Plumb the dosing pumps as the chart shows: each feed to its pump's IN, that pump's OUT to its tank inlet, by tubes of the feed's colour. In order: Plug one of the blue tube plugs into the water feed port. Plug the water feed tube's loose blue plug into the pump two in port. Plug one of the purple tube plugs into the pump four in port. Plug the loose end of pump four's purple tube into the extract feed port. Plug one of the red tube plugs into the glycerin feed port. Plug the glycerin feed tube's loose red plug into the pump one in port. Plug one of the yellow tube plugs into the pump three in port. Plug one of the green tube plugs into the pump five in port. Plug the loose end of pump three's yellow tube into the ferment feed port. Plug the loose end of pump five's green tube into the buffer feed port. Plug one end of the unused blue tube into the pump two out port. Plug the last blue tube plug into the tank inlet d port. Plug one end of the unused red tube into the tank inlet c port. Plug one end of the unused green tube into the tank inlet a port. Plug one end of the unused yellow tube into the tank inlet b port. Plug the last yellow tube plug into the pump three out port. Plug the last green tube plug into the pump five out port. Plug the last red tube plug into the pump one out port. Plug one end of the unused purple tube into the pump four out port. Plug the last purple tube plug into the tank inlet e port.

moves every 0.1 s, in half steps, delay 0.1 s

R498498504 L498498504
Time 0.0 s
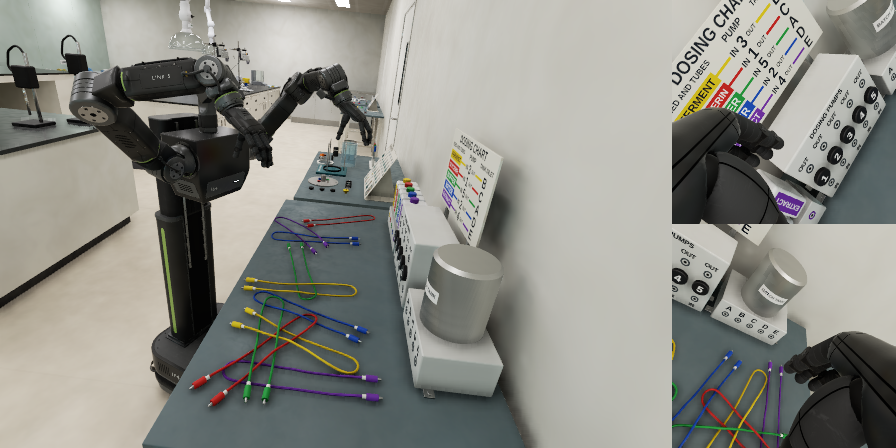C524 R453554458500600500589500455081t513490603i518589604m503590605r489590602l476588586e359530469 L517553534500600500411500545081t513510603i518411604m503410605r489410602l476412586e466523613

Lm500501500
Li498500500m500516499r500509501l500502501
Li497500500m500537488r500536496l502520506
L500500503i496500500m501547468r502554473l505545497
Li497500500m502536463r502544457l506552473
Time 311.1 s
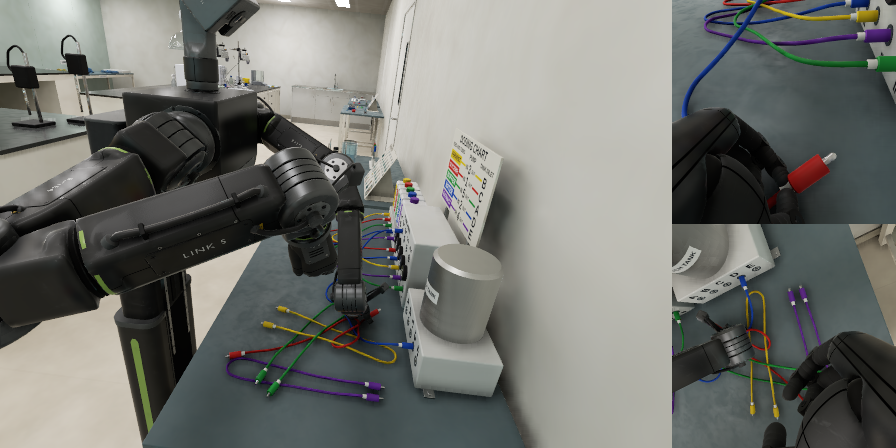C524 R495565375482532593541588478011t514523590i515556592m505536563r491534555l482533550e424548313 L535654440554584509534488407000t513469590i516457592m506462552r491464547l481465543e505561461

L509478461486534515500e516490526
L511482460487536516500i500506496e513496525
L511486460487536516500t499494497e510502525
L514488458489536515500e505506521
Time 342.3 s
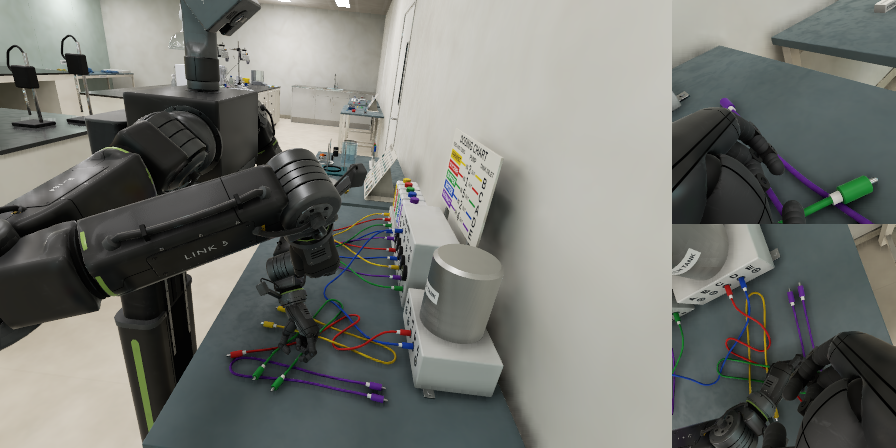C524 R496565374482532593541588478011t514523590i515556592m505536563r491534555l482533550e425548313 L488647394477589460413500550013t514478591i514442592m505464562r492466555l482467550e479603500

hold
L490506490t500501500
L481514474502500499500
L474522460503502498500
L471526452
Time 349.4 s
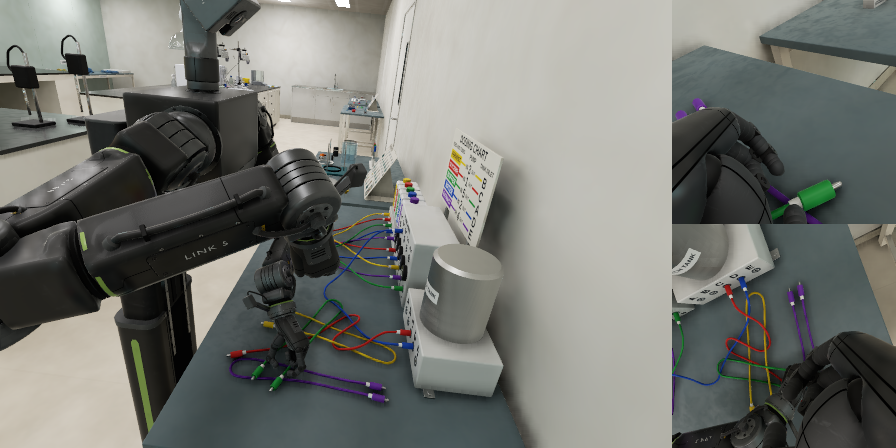C524 R496565374482532593541588478011t514523590i515556592m505536563r491534555l482533550e425548313 L484650389478590462414500550015t514481591i514443591m505464562r492466555l482468549e475605492

L518486536
L513490525
hold
hold
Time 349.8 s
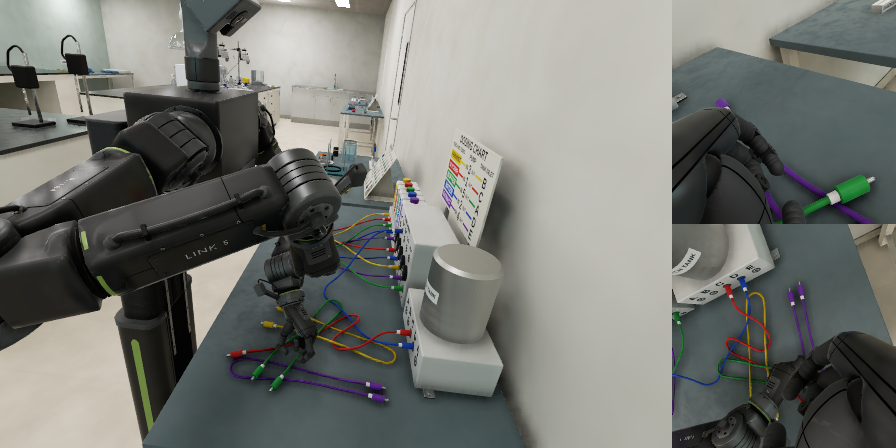C524 R496565374482532593541588478011t514523590i515556592m505536563r491534555l482533550e425548313 L487647394478589461414501551013t514478591i514443591m505464562r492466555l482467550e479603499

hold
L500500503
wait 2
L490506490
L481512477
L471520462503500500500
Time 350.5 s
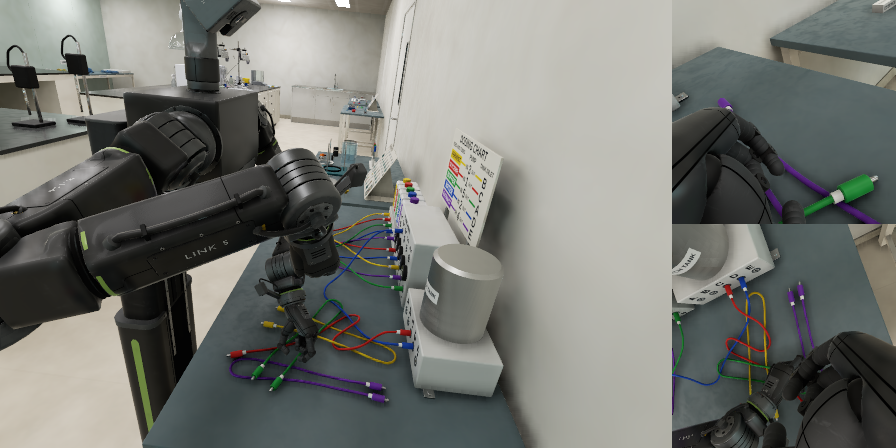C524 R496565374482532593541588478011t514523590i515556592m505536563r491534555l482533550e425548313 L487647394477589461414501550013t514478591i514443591m505464562r492466555l482467550e479603499

L468526454
L469528456502498499500
L473528463502498499500
L482526478e487504468
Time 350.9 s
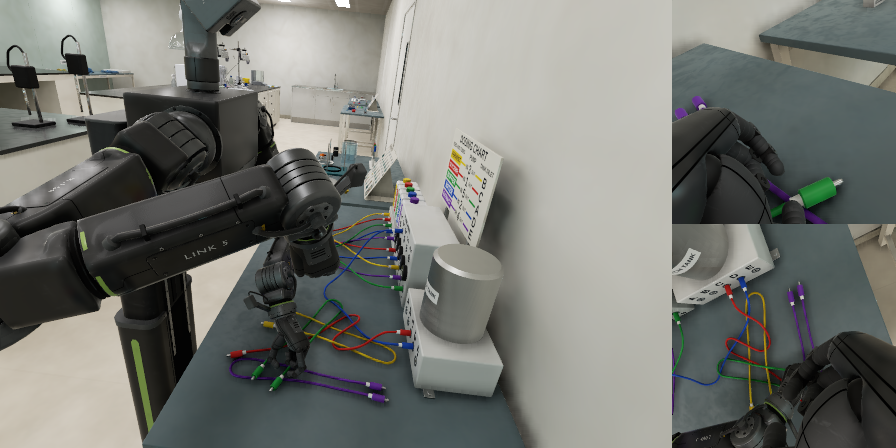C524 R496565374482532593541588478011t514523590i515556592m505536563r491534555l482533550e425548313 L482652387477590462414500550013t514478591i514443591m505464562r492466555l482467550e475605491

L490524490t500498500i500503500
L496520498t500499499i500502499
L498514501t501495498i501505498m500500499r500500499l500500499
Lt500499500i500501500m500500501r500500501l501500500
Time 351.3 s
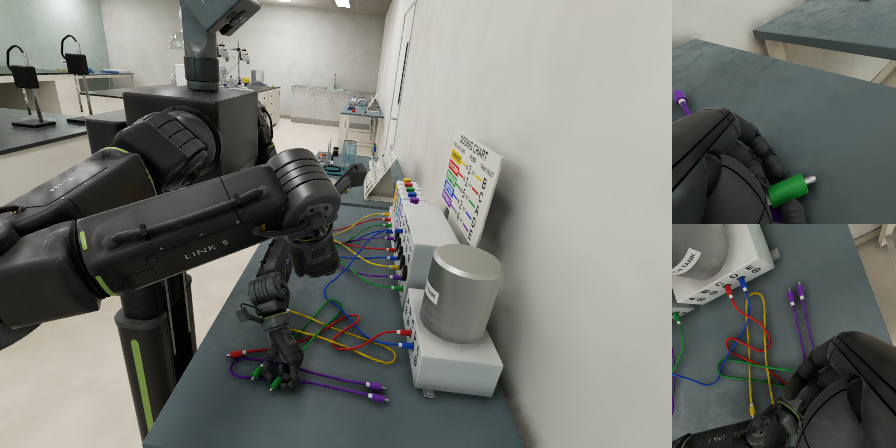C524 R496565374482532593541588478011t514523590i515556592m505536563r491534555l482533550e425548313 L480656384478590462413500550011t514477591i514445591m505464562r492466555l482467550e473606487

Lt500496499i500504499m500499500r500500499l500500499
Lt500492498i501507498m500500498r500500498l500500498
Ll500500498
Lt501489496i502508496m500500497r500500498l501500498
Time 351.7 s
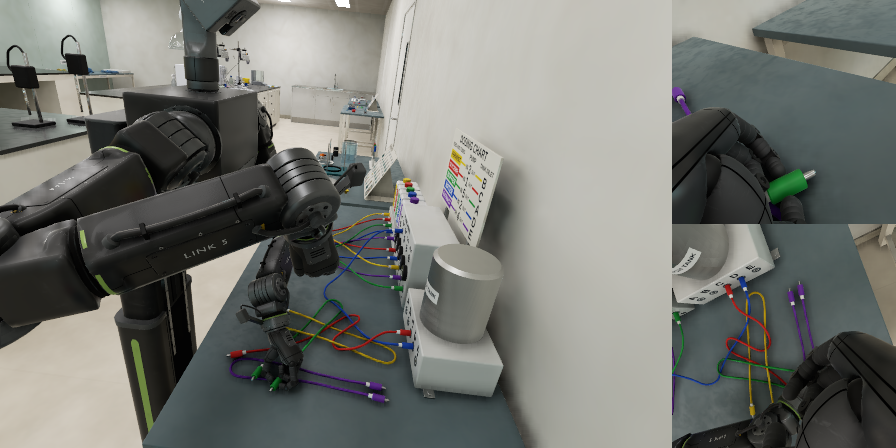C524 R496565374482532593541588478011t514523590i515556592m505536563r491534555l482533550e425548313 L480657384478590462413499550006t515475589i515449590m505463561r492466554l482467549e472606487

L500502503t501489496i501508497m500500497r500500498l501499498
Lr500500498
Lm500500497r500500498l500500498
Lt501489496i502509496r500500498l500500498
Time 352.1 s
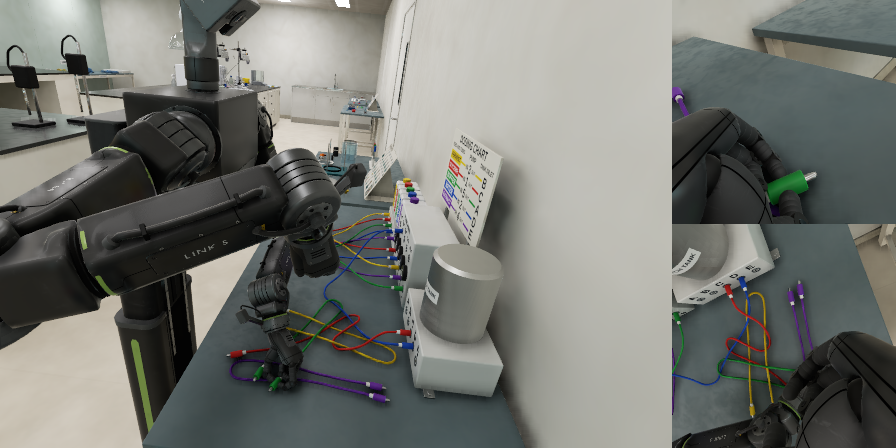C524 R496565374482532593541588478011t514523590i515556592m505536563r491534555l482533550e425548313 L480657384478590462413500550002t515472589i515451590m505463557r492466552l483466546e472606487

Lm500500498r500500498
L501504502i502510495m500500498r500500498l500500498
L501500502
L498492501
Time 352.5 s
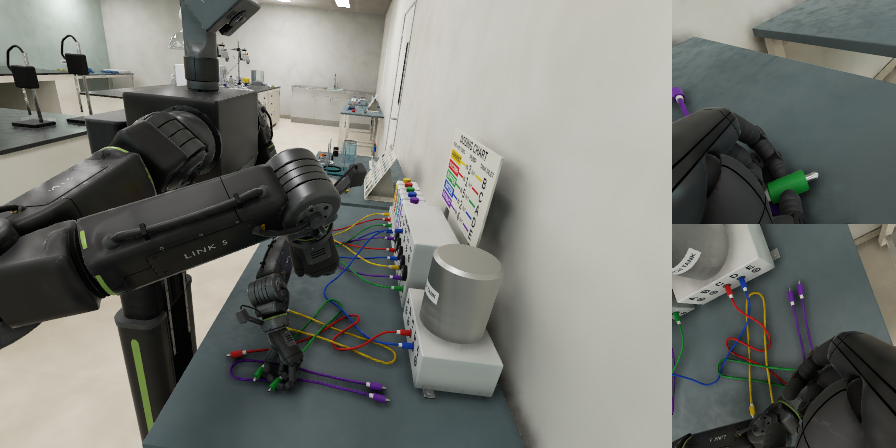C524 R496565374482532593541588478011t514523590i515556592m505536563r491534555l482533550e425548313 L480657384478590462413500550002t515472589i516451591m505463555r492466549l482466544e472606487

L498480501m500499499r500499499l500499499
L498466501
L500454503
L498446504
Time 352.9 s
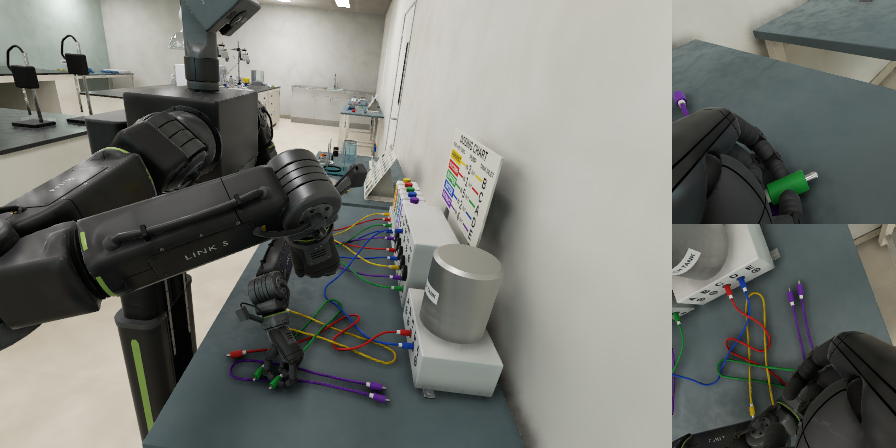C524 R496565374482532593541588478011t514523590i515556592m505536563r491534555l482533550e425548313 L480654384478590462413500550002t515472590i516451591m505463553r492466548l482466543e473606488

L498452504t501488495r499499499l500499500
L498468501
hold
hold
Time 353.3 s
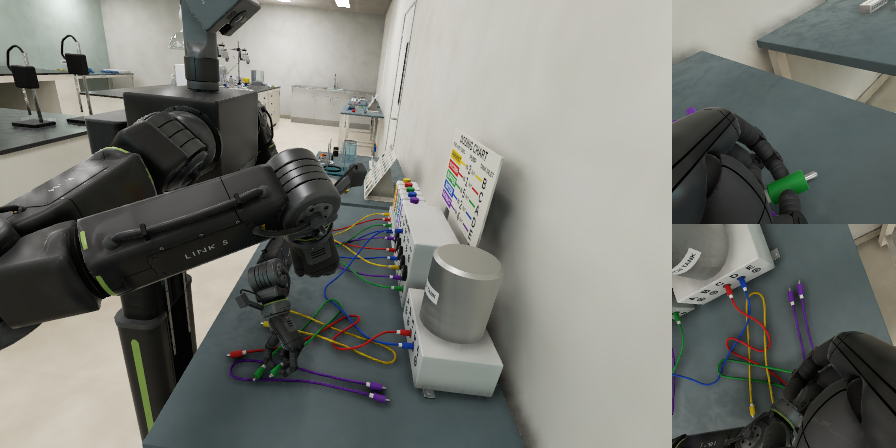C524 R496565374482532593541588478011t514523590i515556592m505536563r491534555l482533550e425548313 L480647384478590462413500550002t515471590i516451591m505462553r491465547l482465543e474605488

hold
hold
hold
L499504491e505498487
L499512478502498499500e502498472
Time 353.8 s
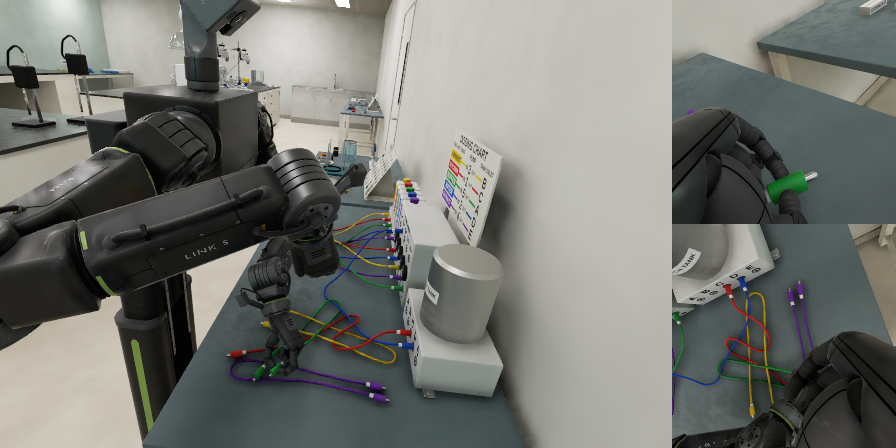C524 R496565374482532593541588478011t514523590i515556592m505536563r491534555l482533550e425548313 L480646384478590462413500550002t515471590i516451591m505462553r491465547l482465543e474605488

L502524464505494497500
L501532457508490494500
L501536463508490494500
L500534476507490495500
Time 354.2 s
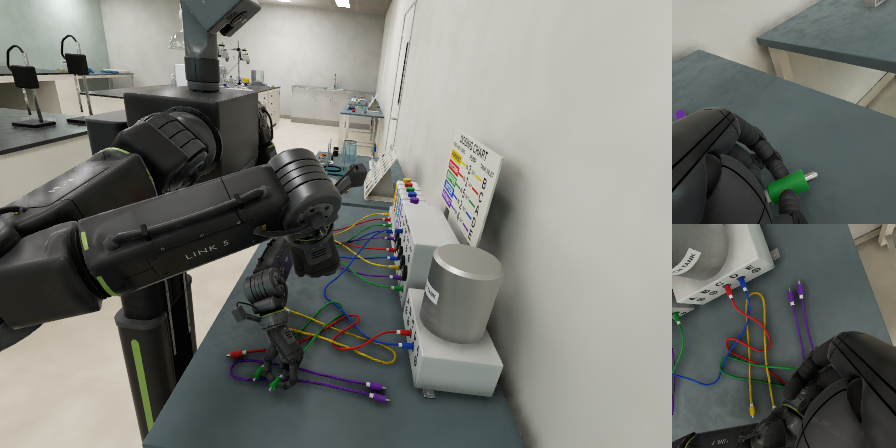C524 R496565374482532593541588478011t514523590i515556592m505536563r491534555l482533550e425549313 L481651377481591464412500547002t515471590i516451591m505462553r491465547l482465543e473605482

L499528488505492497500
L499522496t501492496i501509496r500499500
Lt500497499i500503499r500499500
Lt500501500i500499500r500501500
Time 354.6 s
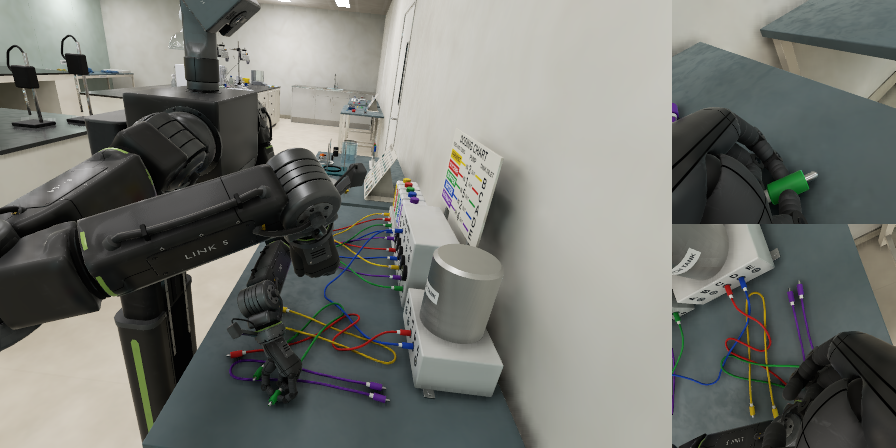C524 R496565374482532593541588478011t514523590i515556592m505536563r491534555l482533550e425548313 L481656375484593466410500543002t515471590i515451592m505462553r491464547l482465543e470606476

Lt500501500r500501500
Lt500502500i500498500
Lt500502500i500498500
Lt500506500i500494499m500500501r500500501l500501501
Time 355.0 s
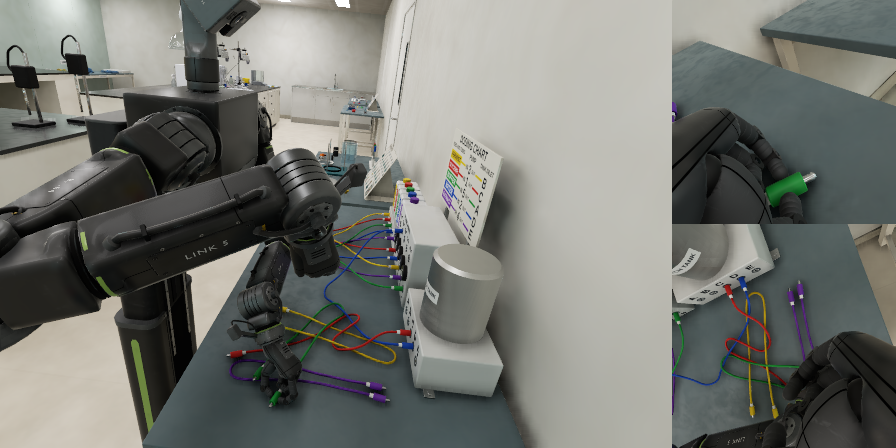C524 R496565374482532593541588478011t514523590i515556592m505536563r491534555l482533550e425548313 L481656375484593466410500543005t514473590i515449592m505462553r491465547l482465543e469606476

Lt500505500i499495500m500501505l500500502
Li499496500m500500505r500501505l500501503
Lm500500505r500501504l501502505
Lm500500505
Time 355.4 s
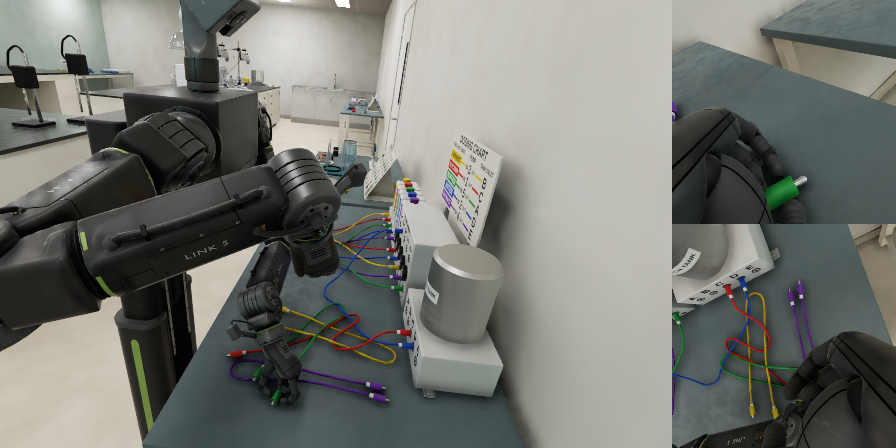C524 R496565374482532593541588478011t514523590i515556592m505536563r491534555l482533550e425548313 L481656375484593466410500543013t514478590i514443592m505463558r492466550l481465545e469606476

Lr500500502l500500502
L500496503r500500502l500500501
L500484507498500501500m500500501l500500501
L502472513497500502500r500500502
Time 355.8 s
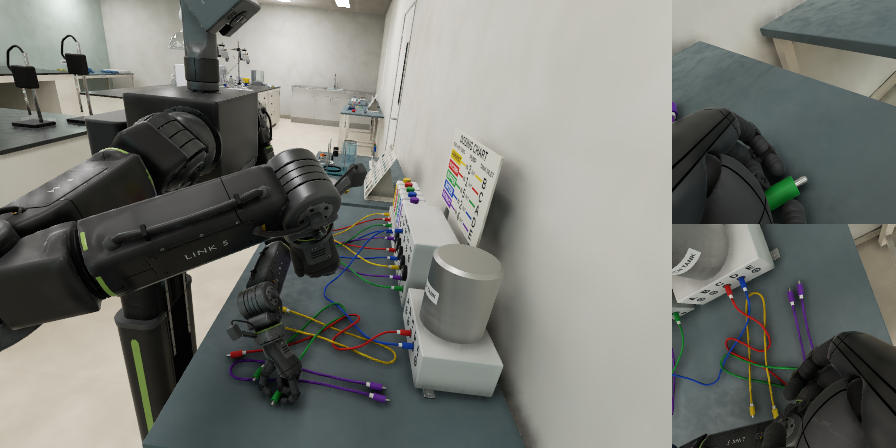C524 R496565374482532593541588478011t514523590i515556592m505536563r491534555l482533550e425548313 L481656375484593466410500543013t514478590i514443592m505463562r492466553l482467549e470606476

L511462529492500503500
L520460545488500504500l500500501e528498556
L523466553489500505500r500500501
L520476549491500504500
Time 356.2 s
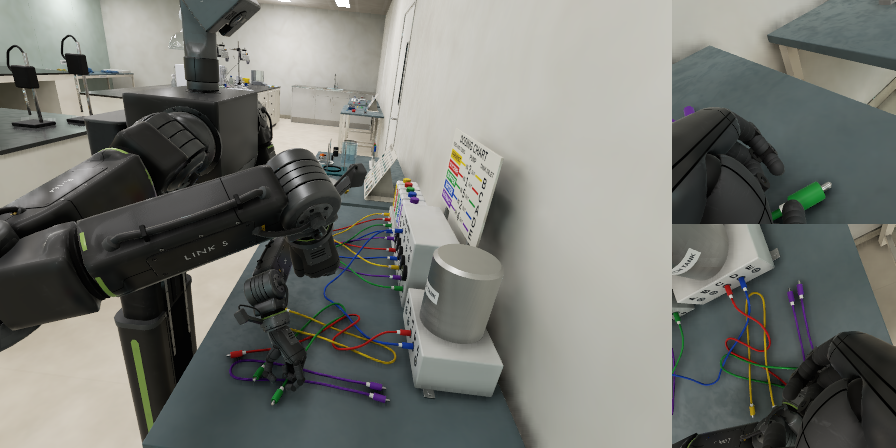C524 R496565374482532593541588478011t514523590i515556592m505536563r491534555l482533550e425548313 L484650380482591462410500543013t514478590i514443592m505463562r492466555l482467550e472606481

L515486538
L511492526
hold
hold
